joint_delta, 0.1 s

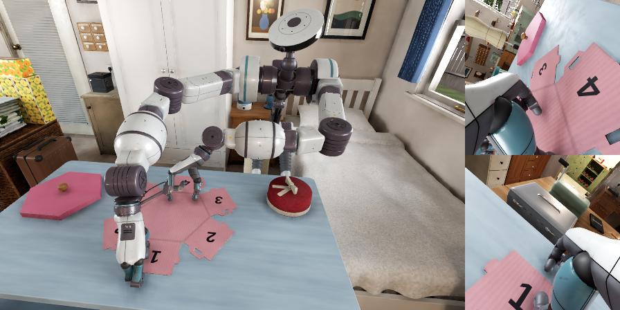R joints -55 139 68 51 109 -43 -6, 988 -440 855, -8 -1 -100, 98 21 -8, 23, tips 24 28 133, 25 89 135, 8 55 93. L joints 111 -4 -91 84 44 -55 11, 706 -405 872, 47 5 -88, -18 98 -4, 46, tips 20 -12 152, 21 -103 153, 8 -54 93. Torso joints 374. Camera 1352 -170 1461, -85 -6 -52, -9 100 2

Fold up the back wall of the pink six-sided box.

R492503502492503504494501t500499500i500500500m500500500 L494499495493495507499499t501500500i500501500m500500500
